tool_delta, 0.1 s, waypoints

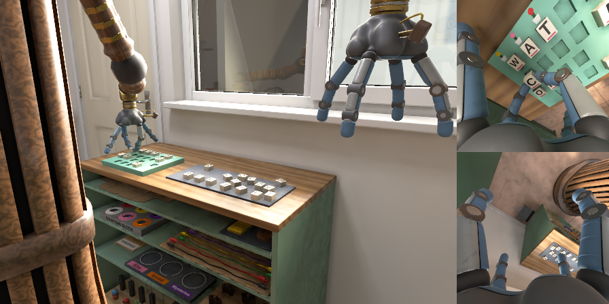R 273 99 578, 0 100 0, -69 0 73, 195, tips 0 -110 179, 109 0 179, 0 109 179, -109 0 179. L -446 356 1411, 0 100 0, 81 0 -59, 22, tips 0 20 179, 135 0 167, 0 -22 179, -137 0 165. Base. Camera 419, 0 26 96, 100 1 0

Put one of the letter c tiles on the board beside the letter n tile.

R500501500500500500500 L500500509500500500486t500497498i505500495m500505498r500500500 B500500500
